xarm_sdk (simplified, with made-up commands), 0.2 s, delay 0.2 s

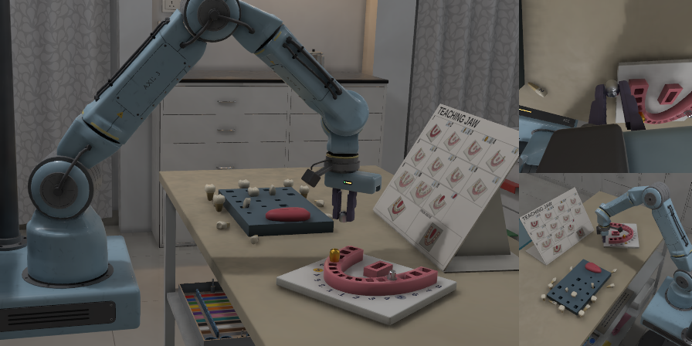R 580 -51 88, 1 0 -100, 67 -74 1, 18. Base. Camera 41 -1372 494, 26 94 -23, 96 -26 3
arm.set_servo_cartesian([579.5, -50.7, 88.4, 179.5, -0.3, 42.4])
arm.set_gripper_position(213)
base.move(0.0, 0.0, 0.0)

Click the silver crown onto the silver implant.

arm.set_servo_cartesian([579.9, -154.9, 90.6, 179.7, -0.3, 37.1])
arm.set_gripper_position(171)
